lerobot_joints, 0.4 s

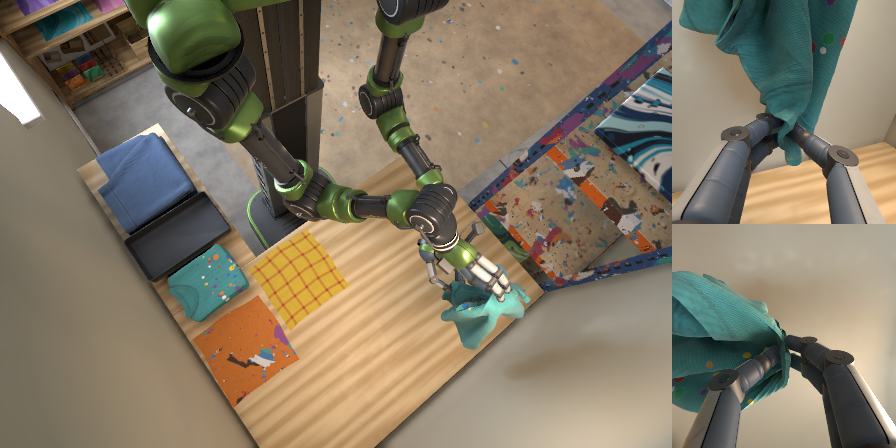R joints -31 25 114 -10 -98 9, 668 54 586, 95 28 -14, 13 4 99, 1, tips 0 -10 146, 12 8 148, -12 8 148. L joints -6 -6 100 77 -47 10, 630 65 372, 98 -19 -6, -19 -98 -10, 0, tips 0 9 146, 12 -3 148, -12 -1 147. Torso joints 836. Base. Camera 550 -336 1399, -21 22 -95, 55 83 7
{"right_j1.pos": -31.1, "right_j2.pos": 24.8, "right_j3.pos": 114.0, "right_j4.pos": -10.5, "right_j5.pos": -97.6, "right_j6.pos": 9.5, "right_grip.pos": 1, "right_thumb_x.pos": 0.0, "right_thumb_y.pos": -10.0, "right_thumb_z.pos": 145.7, "right_index_x.pos": 11.5, "right_index_y.pos": 8.5, "right_index_z.pos": 147.9, "right_middle_x.pos": -11.5, "right_middle_y.pos": 8.4, "right_middle_z.pos": 147.9, "left_j1.pos": -5.6, "left_j2.pos": -5.8, "left_j3.pos": 100.5, "left_j4.pos": 77.1, "left_j5.pos": -46.5, "left_j6.pos": 10.4, "left_grip.pos": 0, "left_thumb_x.pos": 0.0, "left_thumb_y.pos": 9.1, "left_thumb_z.pos": 145.8, "left_index_x.pos": 11.5, "left_index_y.pos": -3.1, "left_index_z.pos": 147.7, "left_middle_x.pos": -11.5, "left_middle_y.pos": -1.3, "left_middle_z.pos": 146.7, "t1.pos": 835.6, "forward.pos": 0.0, "left.pos": 0.0, "turn_left.pos": 0.0}

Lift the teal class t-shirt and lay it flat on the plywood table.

{"right_j1.pos": -26.8, "right_j2.pos": 20.7, "right_j3.pos": 116.9, "right_j4.pos": -7.6, "right_j5.pos": -95.9, "right_j6.pos": 6.8, "right_grip.pos": 0, "right_thumb_x.pos": 0.0, "right_thumb_y.pos": 17.7, "right_thumb_z.pos": 129.6, "right_index_x.pos": 11.5, "right_index_y.pos": -15.6, "right_index_z.pos": 135.6, "right_middle_x.pos": -11.5, "right_middle_y.pos": -15.2, "right_middle_z.pos": 135.5, "left_j1.pos": -0.2, "left_j2.pos": -6.2, "left_j3.pos": 110.7, "left_j4.pos": 55.3, "left_j5.pos": -57.7, "left_j6.pos": 17.7, "left_grip.pos": 0, "left_thumb_x.pos": 0.0, "left_thumb_y.pos": -18.9, "left_thumb_z.pos": 129.3, "left_index_x.pos": 11.5, "left_index_y.pos": 20.6, "left_index_z.pos": 134.9, "left_middle_x.pos": -11.5, "left_middle_y.pos": 19.0, "left_middle_z.pos": 135.3, "t1.pos": 835.6, "forward.pos": 0.0, "left.pos": 0.0, "turn_left.pos": 0.0}
